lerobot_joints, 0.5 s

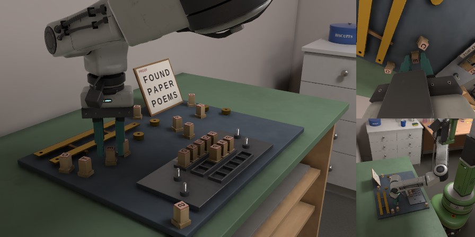R joints -66 71 105 85 -71 -74 32, 779 153 48, 1 0 -100, -83 -56 -1, 28. Torso joints 503. Base. Camera 335 718 385, 43 -83 -36, -89 -46 0
{"j1.pos": -66.5, "j2.pos": 70.8, "j3.pos": 104.8, "j4.pos": 84.9, "j5.pos": -71.2, "j6.pos": -74.1, "j7.pos": 32.1, "grip.pos": 30, "t1.pos": 503.2, "forward.pos": 0.0, "left.pos": 0.0, "turn_left.pos": 0.0}

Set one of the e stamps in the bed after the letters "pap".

{"j1.pos": -66.5, "j2.pos": 70.9, "j3.pos": 104.7, "j4.pos": 85.0, "j5.pos": -71.3, "j6.pos": -74.2, "j7.pos": 32.1, "grip.pos": 0, "t1.pos": 503.2, "forward.pos": 0.0, "left.pos": 0.1, "turn_left.pos": 0.0}
